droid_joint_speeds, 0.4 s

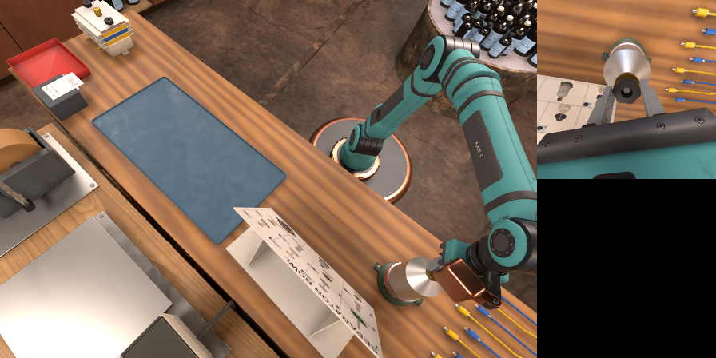R joints -49 9 77 0 94 14, 508 520 222, -1 -1 -100, -58 81 0, 40. Base. Camera 961 376 874, -31 -35 -88, -84 53 8

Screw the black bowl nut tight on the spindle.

[0.00, 0.00, 0.00, 0.01, 0.00, 1.51, 0.99, 0.000, 0.000, 0.000]
